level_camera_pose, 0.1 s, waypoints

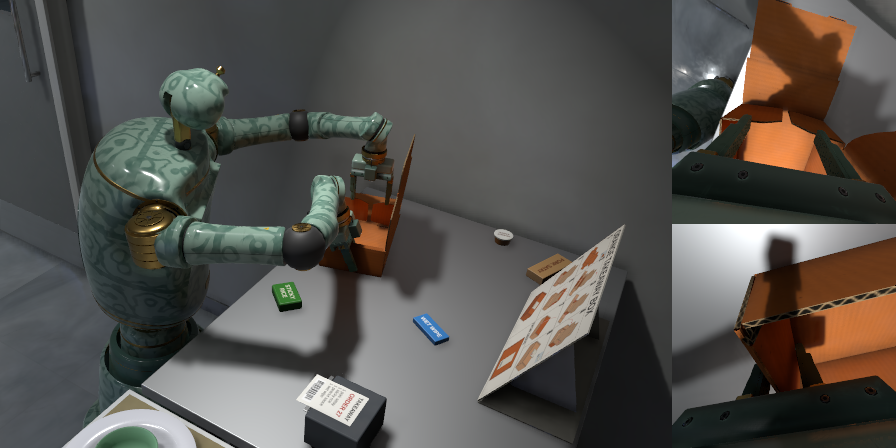R 102 945 1302, 37 92 -8, 23 0 97, 32. L 150 892 1544, 1 100 0, 97 -1 -23, 87. Base. Camera 980, 3 54 84, 100 -6 0
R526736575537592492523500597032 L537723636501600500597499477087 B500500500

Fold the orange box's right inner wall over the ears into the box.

R526736576536593491523500597007 L538726636500600500597500477089
